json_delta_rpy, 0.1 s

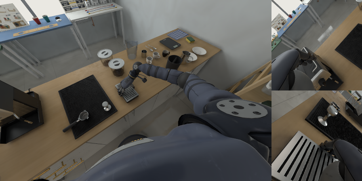R 500 -103 16, -1 5 -100, -25 97 5, 96, tips 15 -15 121, 21 111 122, 4 108 124, -13 109 121, -27 102 104. L 399 467 392, 0 0 -100, -100 0 0, 96, tips 15 12 123, 21 -106 124, 4 -106 125, -13 -107 122, -28 -104 102. Base. Head -21 58. Camera 114 -25 641, 50 -20 -84, -37 -93 0

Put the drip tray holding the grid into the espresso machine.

{"right": {"grip": 0.99, "thumb": {"thumb_x": -0.5, "thumb_y": -1.0, "thumb_z": -0.2}, "middle": {"middle_x": 0.0, "middle_y": -1.5, "middle_z": 0.0}}}
